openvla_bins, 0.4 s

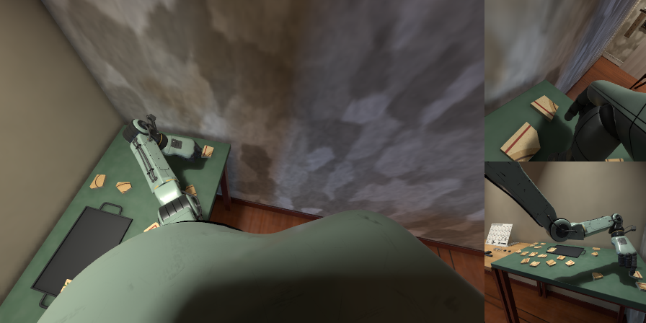R -235 -29 942, -1 37 93, 100 1 0, 42, tips 19 14 148, 19 98 150, 8 53 89, -13 48 80. Base. Camera 850, 0 -53 -85

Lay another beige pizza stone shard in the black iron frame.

176 102 154 127 147 155 92 128 128 128 128 128 128 128 128 128 128 128 128 128 128 128
